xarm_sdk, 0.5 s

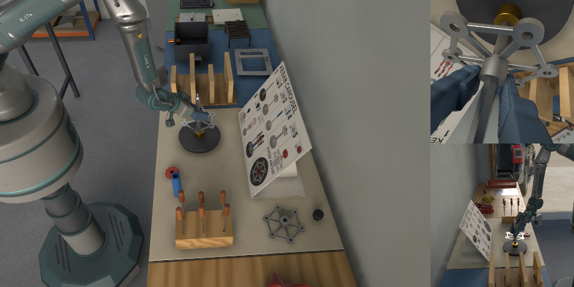R 608 -88 132, 69 18 -70, -26 97 0, 27. Base. Camera 290 -896 944, 28 59 -75, 90 -43 1
arm.set_servo_cartesian([607.8, -88.1, 132.0, 179.9, 45.6, -165.3])
arm.set_gripper_position(256)
base.move(0.0, 0.0, 0.0)

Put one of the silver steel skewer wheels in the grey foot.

arm.set_servo_cartesian([606.2, -89.6, 74.3, 180.0, 45.4, -165.4])
arm.set_gripper_position(1)
base.move(-0.1, -0.1, 0.0)
